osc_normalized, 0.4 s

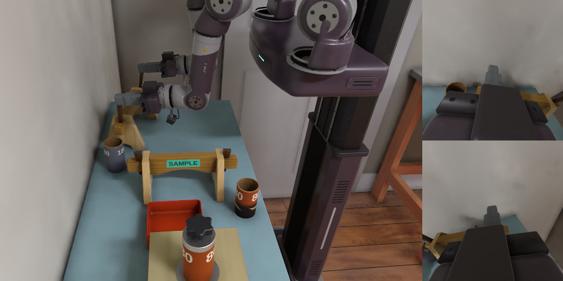R 472 -237 182, 97 -19 -15, -20 -98 -8, 0. L 521 -8 183, 97 -21 -14, -20 -98 8, 0. Base. Camera 381 890 644, -11 -82 -56, -99 11 4

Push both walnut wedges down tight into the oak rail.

[0.002, 0.006, -0.009, -0.009, -0.032, 0.005, 0.99, -0.005, 0.000, -0.020, -0.009, -0.021, 0.002, 1.00, 0.000, 0.000, 0.000]
